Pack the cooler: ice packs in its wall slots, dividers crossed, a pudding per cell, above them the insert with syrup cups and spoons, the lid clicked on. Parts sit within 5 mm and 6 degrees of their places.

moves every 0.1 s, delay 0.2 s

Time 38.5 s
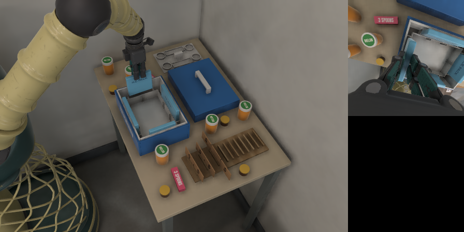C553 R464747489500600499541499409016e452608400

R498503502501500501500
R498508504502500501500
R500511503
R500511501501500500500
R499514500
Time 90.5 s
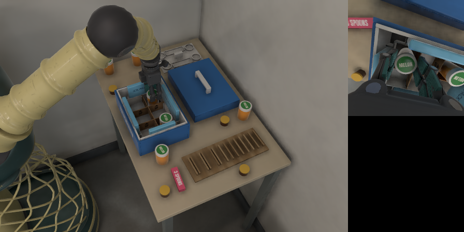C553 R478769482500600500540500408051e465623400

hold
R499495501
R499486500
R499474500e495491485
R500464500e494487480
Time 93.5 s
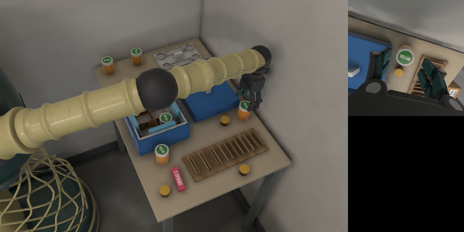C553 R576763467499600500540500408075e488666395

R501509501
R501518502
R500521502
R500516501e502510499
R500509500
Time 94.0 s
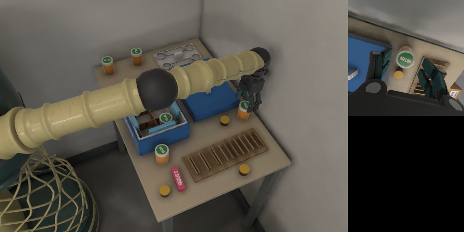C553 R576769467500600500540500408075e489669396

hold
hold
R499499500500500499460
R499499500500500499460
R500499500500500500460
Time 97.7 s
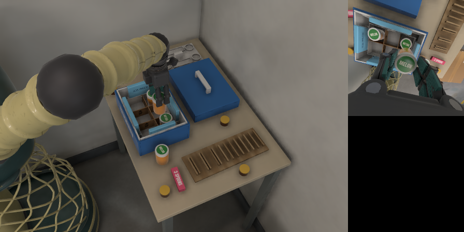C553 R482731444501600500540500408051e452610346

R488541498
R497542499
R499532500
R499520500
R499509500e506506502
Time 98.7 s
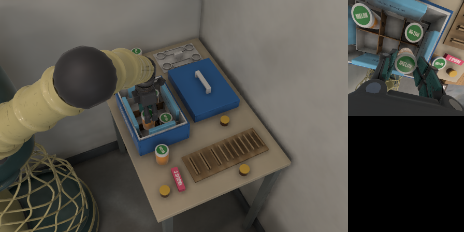C553 R475753443500600500540500408051e459614355

R500508498500500501500
R500516497
R500515498
R500511500
R499512501
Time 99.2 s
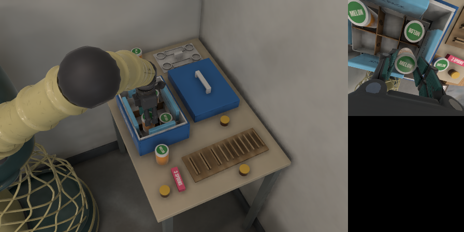C553 R475758442499600500540500408051e461616358

R499516500
R500517500
R500515500e507508506
R499510500e506507503
R499507500e504503504
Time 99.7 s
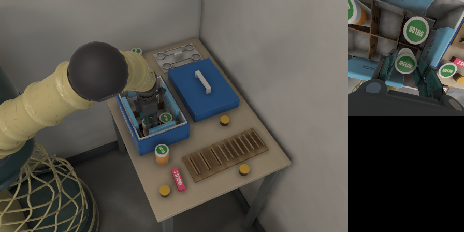C553 R475767442499600500540500408051e464619363

Re501501503
hold
R500502500
hold
R500502500501499500510
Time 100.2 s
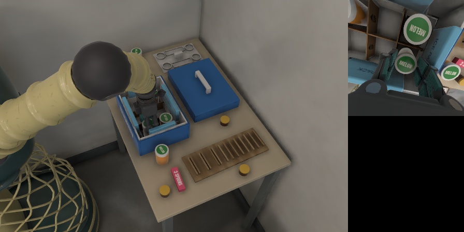C553 R475768442500600499540500408051e465619364

R500502500501500500504
R500502500500500501500
hold
R500498500
R500490500
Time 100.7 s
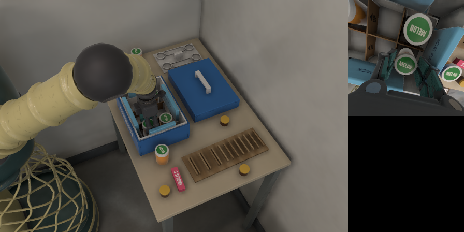C553 R475769442499600500541500409055e465620364

R500479500
R499467501e487488481
R498462502e486487479
R493468511e488488493
R488479522500500500520e492490510
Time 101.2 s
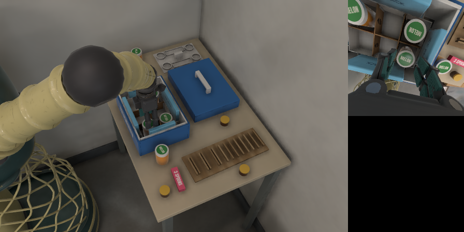C553 R475756442499600500541501409055e460615356

R482492532e497492528
R478500540e500494542
R475503544e500496548
R474504546e498498549
R473504546e497499549
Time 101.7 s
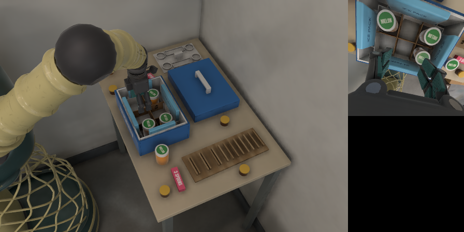C553 R465751460499600500541500409075e458610373

R473504546e496501547
R474504546e494502547
R474505546e493503546
R474504546e492505545
R473504546501500500500e491506543
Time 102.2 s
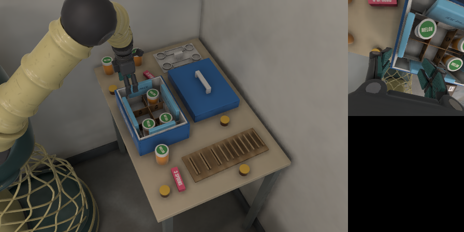C553 R451753486499600499541500409075e454611401

R473504546e489507542
R474504546e488508542
R474504546e488509541
R474504546e487510540
R474504546e486512539
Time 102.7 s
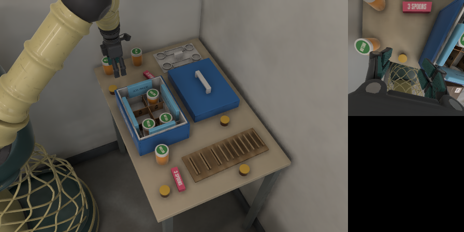C553 R436756511500600499541500409075e448615425

R475504545e486513537
R478505539e487513533
R482508532e489512527
R489512520e493511520
R495514509e497509513
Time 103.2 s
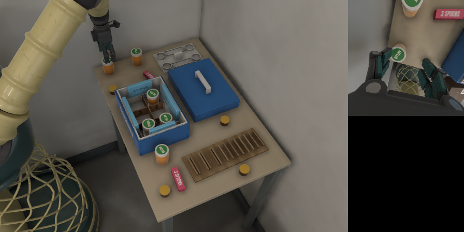C553 R423759534499600499540500409075e441622445

R499510502e500505506
Re501501501
hold
hold
R500509500
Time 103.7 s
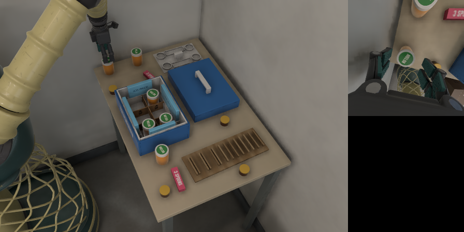C553 R422763536499600500541500409075e440624449

R500518501500500499500
R500520501
R500517500
R500510499e503506503
Re503503499
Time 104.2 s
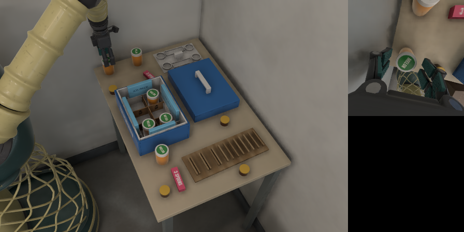C553 R422771536500600500541500409075e439628453

hold
R500499500500500500460
R500499500500500500460
R500500500500500500460
R500500500500500500460
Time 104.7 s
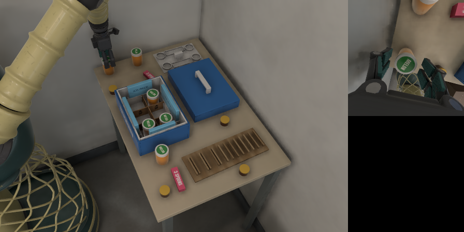C553 R422771536500600500540500409051e440629453

R500500500500500500490
R500500500500500500490
R500500500500500500490
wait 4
R499490500
R500479499
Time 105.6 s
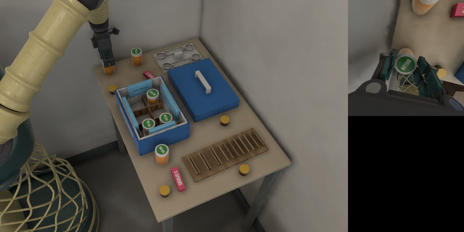C553 R422771536500600500540500409050e440629453

R504468493
R508462486e506479471
R515465475e512479463
R522473466e514480459
R525478461e514483456
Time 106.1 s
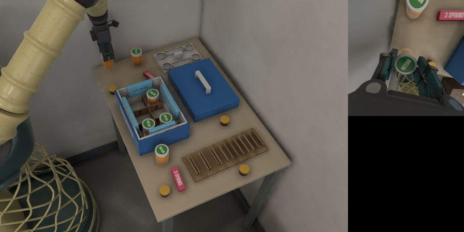C553 R426755530500600500540500409051e442619440

R525479459e514484454
R525479458e513485453
R526479458e511487453
R526480459e510489452
R526480459e509491451
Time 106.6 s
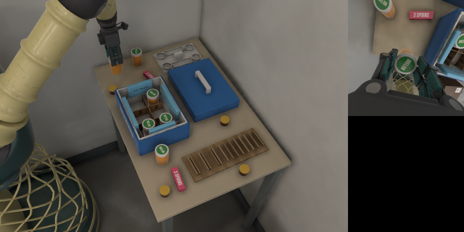C553 R440744507500600501541501409051e449610414

R526479458e507492450
R525480459e506494450
R525482460e504496451
R524488461e504499455
R521505468
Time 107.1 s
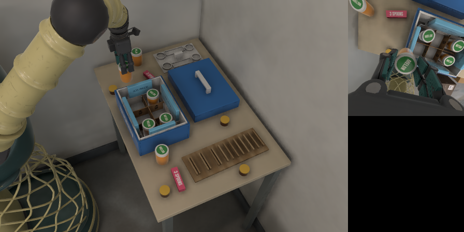C553 R454733485500600501541501409050e452606386

R516524476
R509538488e512512508
R503542497e513514519
R499534500
R499522500
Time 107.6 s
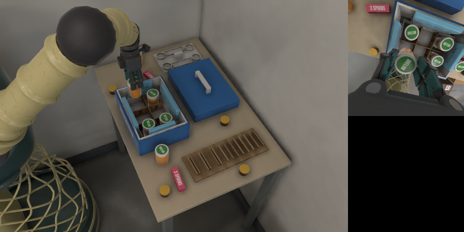C553 R461746474500600500541500409050e458611382

R499509500
hold
hold
R500505500
R500510501
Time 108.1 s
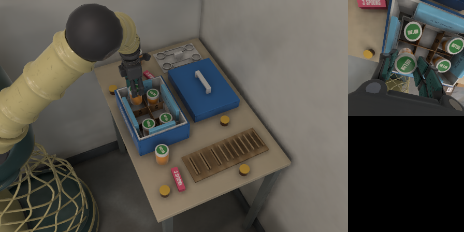C553 R461752474500600500540500409050e459612386

R500511501
R500510501500500501500
R499509500e506508504
R499510500e504506505
R499513500e503506508
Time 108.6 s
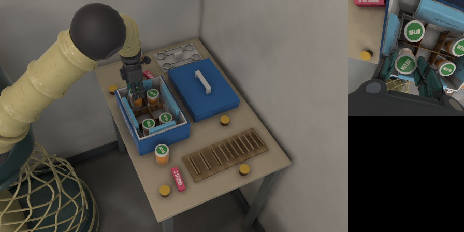C553 R461758474499600500541500409050e461615389

R500515501e504507510
R500516501e504507511
R500515500e503507511
R499512499e502505508
R499507499e501503505
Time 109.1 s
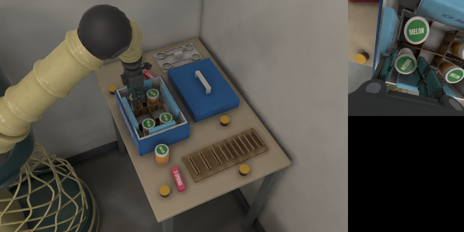C553 R461767474499600500541500409050e463619395

Re500502503
R500502500
hold
hold
R500502500500500500510
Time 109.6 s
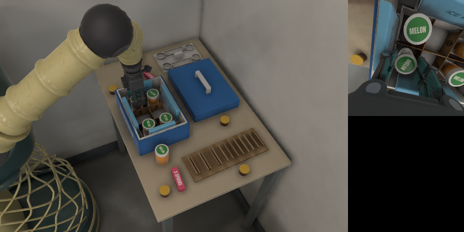C553 R461768474499600500540500409050e463619396

R500502500500500500505
hold
hold
R499494501
R499485501
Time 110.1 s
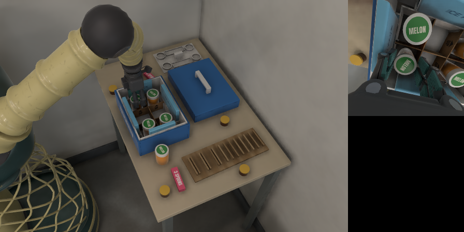C553 R461769474499600500540500409055e464620396

R499473501e495490484
R500464500e493487477
R500465506e493489484
R498474518e495495500
R498488531499500500519e497501518
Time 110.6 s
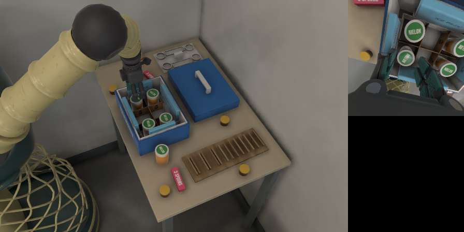C553 R461754475499600500541501409056e460614388

R497500541e500508534
R496507547e501512542
R496510550e500514545
R496510551e499516545
R496509552e498517543
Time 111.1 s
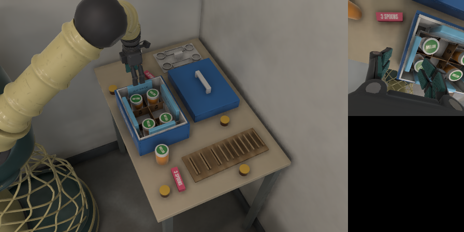C553 R459754498499600499540499409075e460618406

R496509552e497518542
R495510552e496519541
R495510551e494521541
R496509551501499499500e493522540
R496508551e492523538
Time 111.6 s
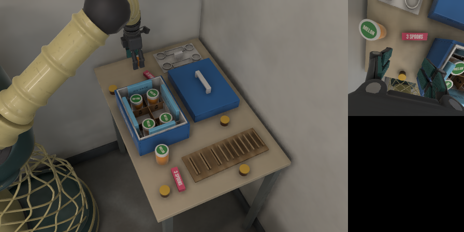C553 R457759526499600499540499409075e458629430

R496509549e491524537
R497508541e492521530
R498505529
R499503516
R500501506
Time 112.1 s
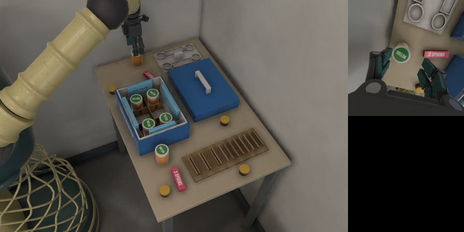C553 R455763550499600499541499409075e454641448

hold
hold
hold
R501509499501501500500
R501517499
R501519500
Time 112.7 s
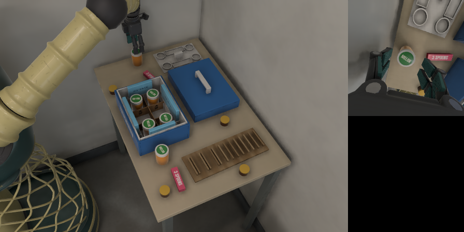C553 R456764552500600500541500409075e454642450

R500516501
R499510500e502506502
Re502502499
hold
R500499500500500499460
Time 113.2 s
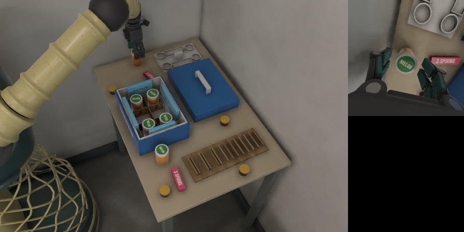C553 R456772551500600500540500408075e454646452

R500499500500500499460
R500500500500500500460
R501500500500500500460
R500500500500500500490
R500500500500500500490
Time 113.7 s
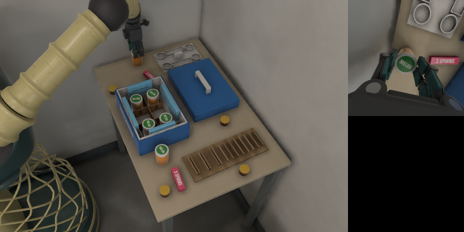C553 R456772551500600500540500408050e454646452

R500500500500500500490
hold
hold
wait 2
R500491500
R500480499
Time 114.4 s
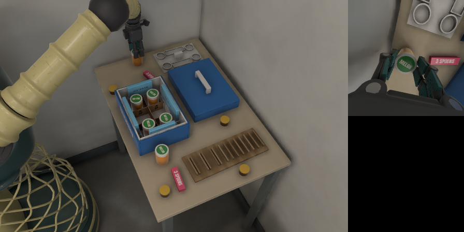C553 R456772551500600500540500409050e454646452

R500465498e499482487
R501456494e501478481
R505457483e503474473
R509464470
R513474461
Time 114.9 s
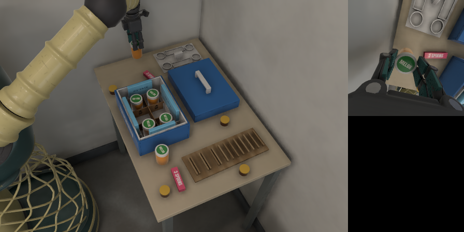C553 R457754548501600500540500408050e454635443

R515482456e511480458
R516486454e513484456
R517487452
R516488452
R516487453e508487455
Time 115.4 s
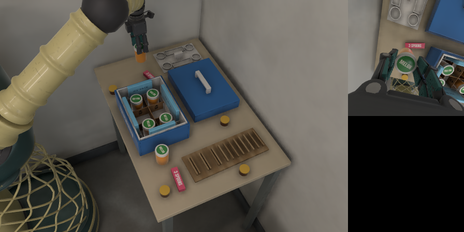C553 R465743524500600501540501409050e459623420

R516487453e508490453
R517488452
R517488452
R516487452499500501500e504493452
R516487453e504496451
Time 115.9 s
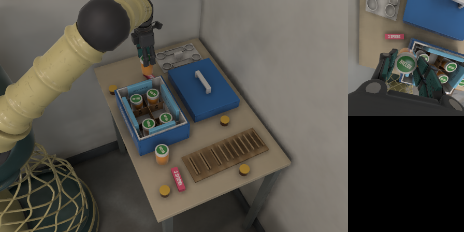C553 R474736497500600501540501409050e461616394

R517489452e501497452
R515492453e499498454
R514496456e499501458
R512513465e504506472
R509530476e509511489
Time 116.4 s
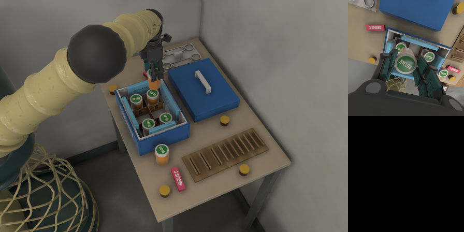C553 R483732470500600501541501409050e462615368

R505541489e512513505
R502542497e512514513
R499532500e509511514
R499520500e506507509
R499509500
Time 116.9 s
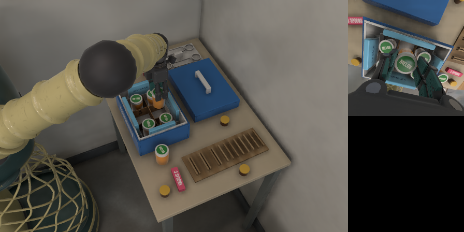C553 R485751465499600500540500409050e467622369

hold
hold
hold
R501507502
R501515503
R500515502
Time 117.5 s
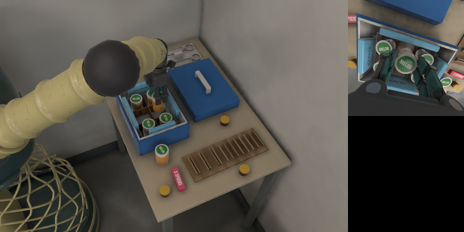C553 R485754465500600500540501409050e469623371

R500511501
R499512500e504506505
R499515500e505508506
R500517500e505508508
R500515500e504506508
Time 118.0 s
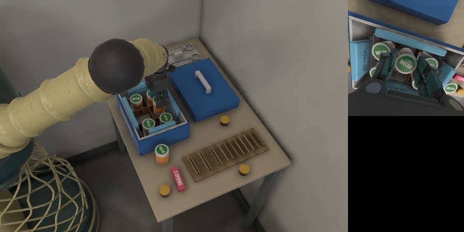C553 R485762466499600500540501409050e471627375

R499511500e503505506
R499507500e502504503
R500503500e501502502
Re501501501
hold
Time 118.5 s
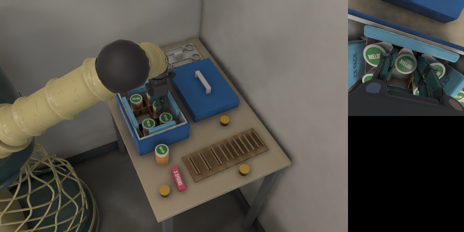C553 R485768466499600500540500409050e472629378

hold
R500501500500500500510
R500501500500500500505
hold
hold
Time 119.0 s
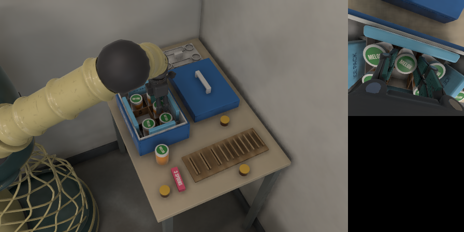C553 R485769466499600500540501409057e473629378

R499498500
R499491500
R500483500
R500474500e493490488
R499469499e492489484
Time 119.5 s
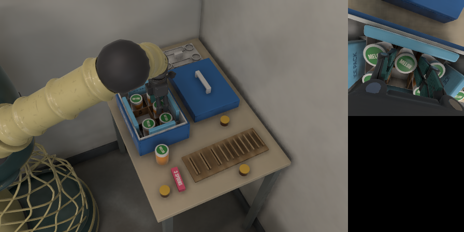C553 R485766466499600500540501409056e471627376

R500473492e492490481
R501483483499500500507e493493477
R503492472e495497471
R504498463e495498464
R504500457e494500459
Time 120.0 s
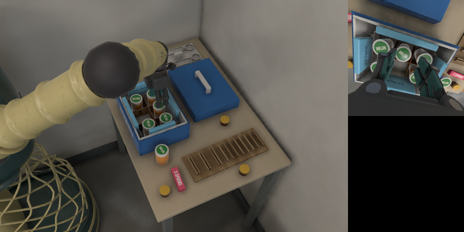C553 R485754460500600500540500409063e467623364

R503500453e492501455
R504499452e490502454
R504499453e489504454
R504500453e488506454
R504500454e486506456
